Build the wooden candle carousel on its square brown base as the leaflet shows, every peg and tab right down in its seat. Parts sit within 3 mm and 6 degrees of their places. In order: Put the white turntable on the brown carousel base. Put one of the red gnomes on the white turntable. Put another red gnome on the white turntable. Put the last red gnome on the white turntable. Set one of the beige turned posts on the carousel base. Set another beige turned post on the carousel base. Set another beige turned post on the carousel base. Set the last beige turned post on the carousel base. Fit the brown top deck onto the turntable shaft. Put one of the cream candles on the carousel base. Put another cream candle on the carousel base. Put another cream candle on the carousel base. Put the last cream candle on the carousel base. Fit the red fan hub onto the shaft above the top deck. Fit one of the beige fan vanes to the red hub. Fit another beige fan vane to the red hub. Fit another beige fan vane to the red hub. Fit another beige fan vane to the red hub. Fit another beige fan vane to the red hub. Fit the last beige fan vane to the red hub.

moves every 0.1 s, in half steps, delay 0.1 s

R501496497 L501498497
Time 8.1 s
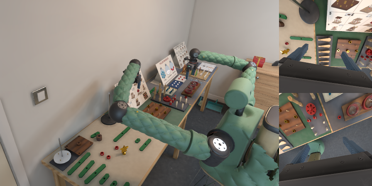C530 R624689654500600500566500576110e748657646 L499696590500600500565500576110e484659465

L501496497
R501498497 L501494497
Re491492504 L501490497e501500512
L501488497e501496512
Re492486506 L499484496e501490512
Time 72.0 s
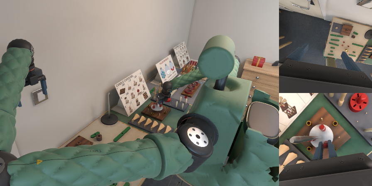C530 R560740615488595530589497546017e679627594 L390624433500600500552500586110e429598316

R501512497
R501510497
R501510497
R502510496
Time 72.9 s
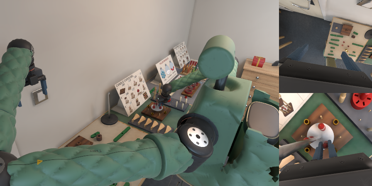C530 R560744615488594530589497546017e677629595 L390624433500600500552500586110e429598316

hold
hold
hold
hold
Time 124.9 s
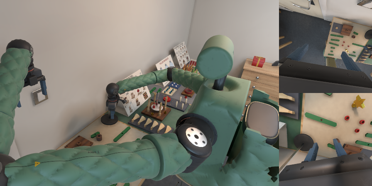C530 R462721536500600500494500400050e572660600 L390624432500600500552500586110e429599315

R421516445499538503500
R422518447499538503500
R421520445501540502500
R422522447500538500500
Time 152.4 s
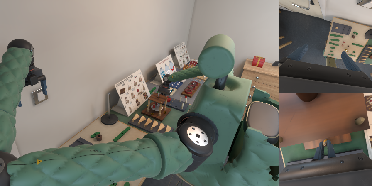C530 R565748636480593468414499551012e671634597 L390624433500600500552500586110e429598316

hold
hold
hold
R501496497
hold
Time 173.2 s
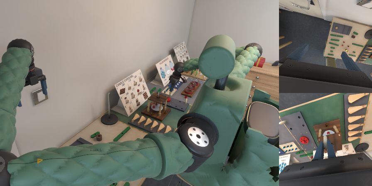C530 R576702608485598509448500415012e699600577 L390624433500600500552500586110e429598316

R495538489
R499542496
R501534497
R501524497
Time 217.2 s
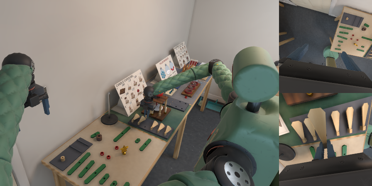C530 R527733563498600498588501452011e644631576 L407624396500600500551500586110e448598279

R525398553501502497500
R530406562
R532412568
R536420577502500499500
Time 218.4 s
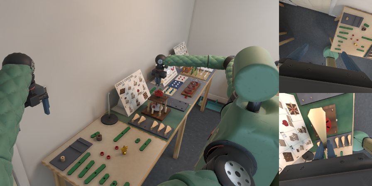C530 R549691611499600499587500450011e669622571 L407624397500600500551500586110e447597279

R529498560
R523506547
R518514536503502501500
R513526523
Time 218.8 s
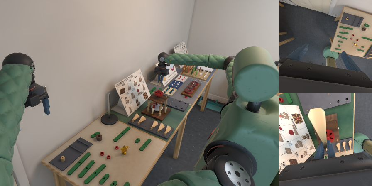C530 R554692623500600499586500449011e670622570 L407624397500600500551500586110e448598279

R510536515502500499500
R503540505
R500540500
R502532496
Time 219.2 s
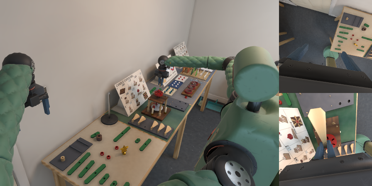C530 R556701626500600500586499449011e669623571 L407624396500600500551500586110e448598279

R502522496
R502510496
hold
hold
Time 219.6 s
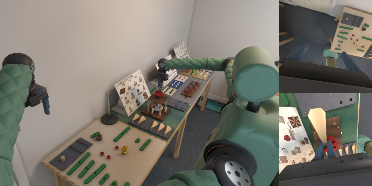C530 R556705626500600500586500449011e668624571 L407624397500600500551500586110e448598279

hold
hold
hold
R501494497
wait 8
R504504488
R507512478499500498500
R506516481
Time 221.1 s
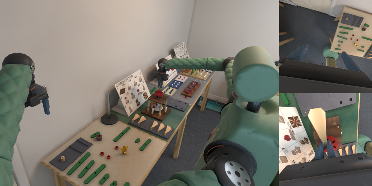C530 R556706626500600500586500449011e668624571 L407624397500600500551500586110e448598279

R502516489
R499516496
R501514497
R501514497
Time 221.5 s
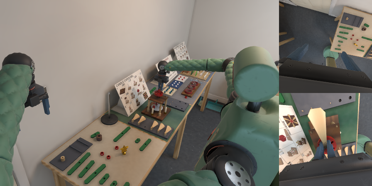C530 R557710624501600499586499449011e668625571 L407624396500600500551500586110e448598279

R501512497
R501506497
hold
hold
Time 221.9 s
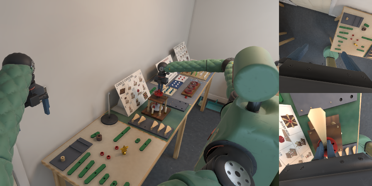C530 R556712624501600499586499449011e668626571 L407624396500600500551500586110e448598279

hold
R502500499500500500510
R502500499500500500505
R502500496
hold
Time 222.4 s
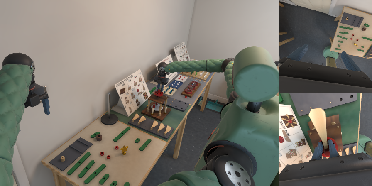C530 R557713624501600499586499449021e668626571 L407624397500600500551500586110e447598279

hold
hold
R501494497
hold
hold
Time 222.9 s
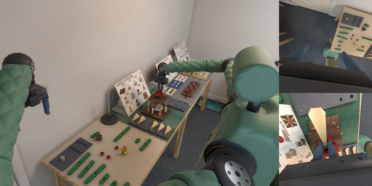C530 R557713624501600499586499449016e668626571 L407624396500600500551500586110e448598279

hold
R501476497
R502456496
R501440494e490486502 Le493500515
R498438494500504500500
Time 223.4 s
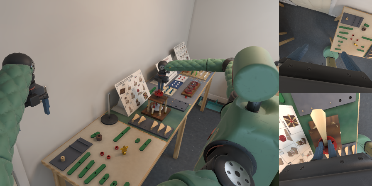C530 R557706624501600499586499449016e669625571 L407624397500600500551500586110e448598279

R492448488500514500500
R490464482500526500510
R488480479502534499500
R485486479502538499500
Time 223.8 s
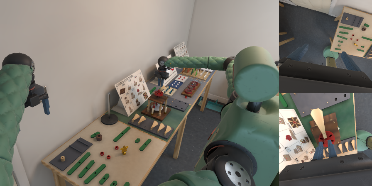C530 R555699621501600499577499436019e669623571 L407624396500600500551500586110e448598279

R483492475500540500500
R485494474500540500500
R485496474500540500500
R485498474500538500500
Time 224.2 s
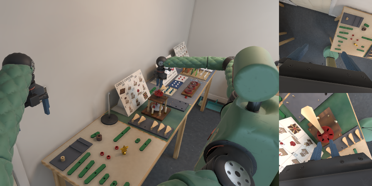C530 R552698617501600499558499419026e668623571 L407624397500600500551500586110e448598279

R483500473500538500500
R483502473500538500500
R482504474500540500500e470494506
R482506474502538499500
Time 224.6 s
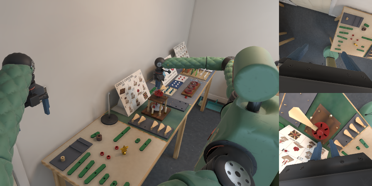C530 R548699612501600499534499406026e667623571 L407624396500600500551500586110e448597279

R481506472502538499500
R482508471500538500500
R483508473500540500500
R483508473500540500500
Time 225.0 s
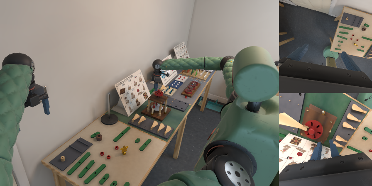C530 R544702607501600499506499400026e664623572 L407624396500600500551500586110e448597279

R482508471500540500500
R482508471500538500500
R481510472500540500500
R481512472500540500500
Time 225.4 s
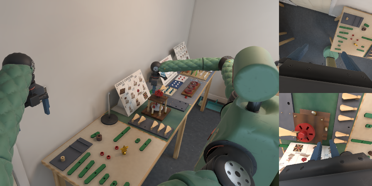C530 R540704602501600499478499402026e661623573 L407624396500600500551500586110e448597279

R482512471499538498500e463498506
R482512471499538498500e463494506
R481512472500538500500
R481514472500538500500
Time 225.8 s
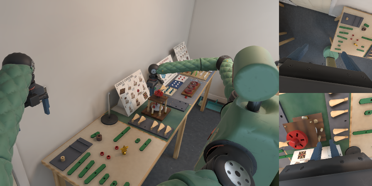C530 R536708597502600498452499413026e657623574 L407624396500600500551500586110e448597279

R482514471500540500500
R482516471500540500500
R482516471500538500500
R481516472500538500500
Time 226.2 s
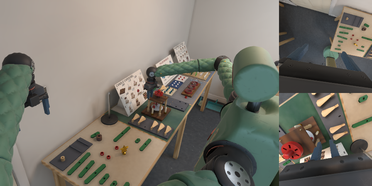C530 R531712591501600497427499432026e653624575 L407624396500600500551500586110e448597279

R482516471500540500500
R482516471499540498500
R481516472499538498500
R481518472500538500500e459500507
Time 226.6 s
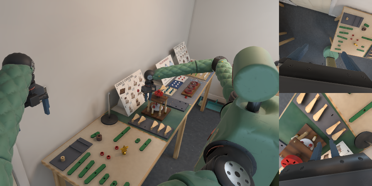C530 R528716586501600497412499452026e650625575 L407624396500600500551500586110e448597279

R482520471500538500500e462502505
R482520471500540500500
R482520474500540500500
R481522472500540500500
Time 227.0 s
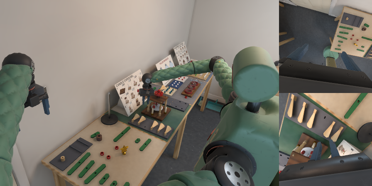C530 R524720580500600496402500479026e645626576 L407624396500600500551500586110e448598279

R482524474500538500500
R482524474500538500500
R482524474498538501500
R482526471498538501500
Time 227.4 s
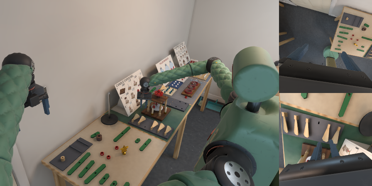C530 R520726575500600496400500507026e641628576 L407624396500600500551500586110e448598279

R483530473500540500500e458508502
R486530476500538500500
R485530479500536500500
R486532480498532501500
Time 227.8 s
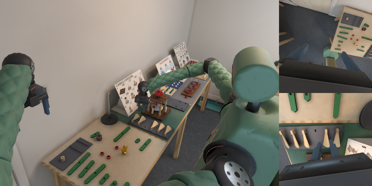C530 R516733571498600496406500534026e636629577 L407624396500600500551500586110e448598279

R487538482498524501500
R491544484500516500500
R494548487
R498544494
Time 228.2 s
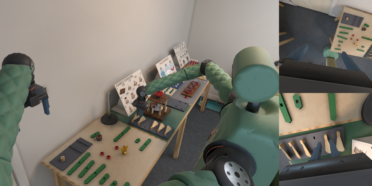C530 R513743567498600496413500548026e630634576 L407624396500600500551500586110e448598279

R501534497
R502522499
R502510499
hold
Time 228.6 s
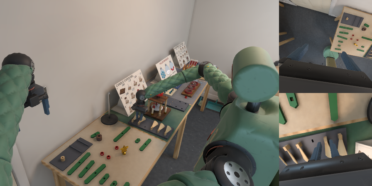C530 R513749567498600496412500548026e628636576 L407624396500600500551500586110e448598279

hold
hold
hold
hold
R502498499
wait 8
R502514499e477506499
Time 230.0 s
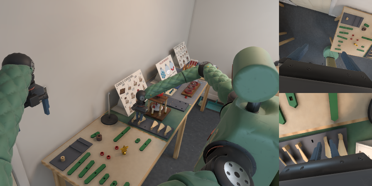C530 R513749567498600496412500548026e628637576 L407624396500600500551500586110e448598279

R504530499e474512498
R503538498e472518498
R503534501e472518498
R500526500e476518497
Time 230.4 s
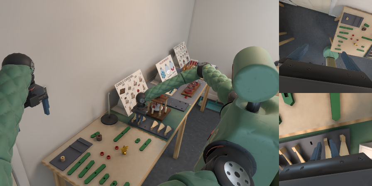C530 R514756567498600496412500548026e626638576 L407624396500600500551500586110e448598279

R502520499e476516497
R502510496
hold
R502496499
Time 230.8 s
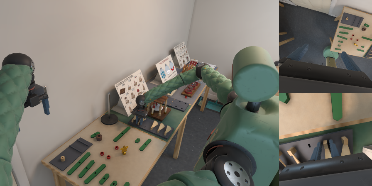C530 R514760567498600496412500548026e625640576 L407624396500600500551500586110e448597279

R502496499500500500474
hold
hold
R502498499
hold
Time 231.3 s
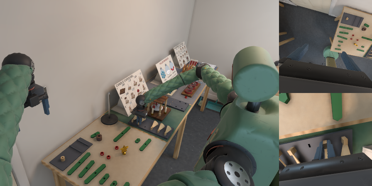C530 R514759567498600496412500548011e625640576 L407624396500600500551500586110e448597279

R502496499502500499500
R502492499504500499500
R502488499504500499500
R502484499
R502482499
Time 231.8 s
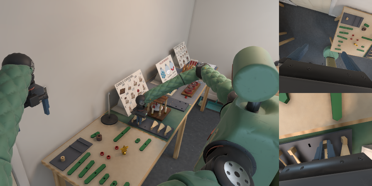C530 R514759567498600498412500548011e625639576 L407624396500600500551500586110e448597279

R501480497
R501482497
R502484499
R502490499
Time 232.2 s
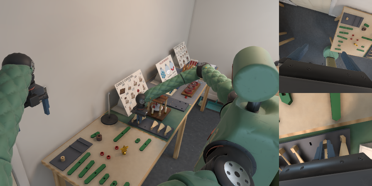C530 R514755567498600498412500548011e626638576 L407624396500600500551500586110e448597279

hold
hold
hold
R502474499
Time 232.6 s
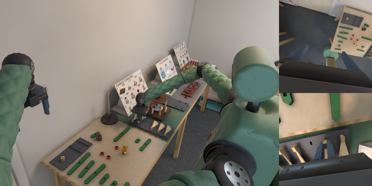C530 R514755567498600498412500548011e626638576 L407624396500600500551500586110e448597279

R503450501500498500500
R507428507502490499500
R514424513501480497500e511474502
R516428520500470500500e511470502
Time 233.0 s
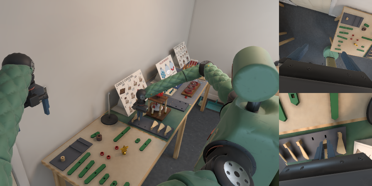C530 R514744568499600498410500544011e629635576 L407624396500600500551500586110e448597279

R520438525500464500500e513478501
R522446528500460500500
R522450528500460500500
R523454530502460499500
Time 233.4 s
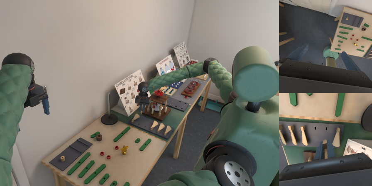C530 R518732573499600498402500519011e636629577 L407624396500600500551500586110e448597279

R523454530502460499500
R524456532502460499500
R524456532500460500500
R523458530500462500500
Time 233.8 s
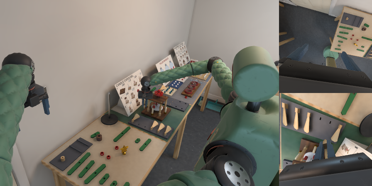C530 R523724580500600499400500490011e642627576 L407624396500600500551500586110e448597279

R524458532500462500500
R524458532502460499500
R526460533503460501500e510488500
R524462532501460502500
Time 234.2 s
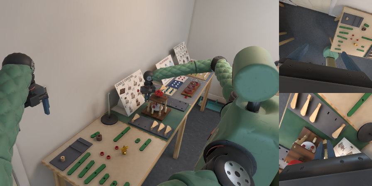C530 R528716587501600499407500463011e649625575 L407624396500600500551500586110e448597279

R524462532500460500500
R525464529500460500500
R524464532502460499500
R524464532502462499500
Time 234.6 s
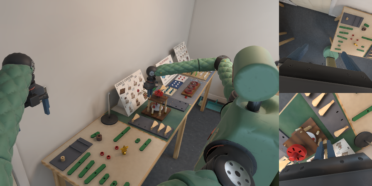C530 R533709594500600499422500438011e654623574 L407624396500600500551500586110e448597279

R524464532500462500500
R524464532501460502500
R523468530501460502500
R523468530500460500500
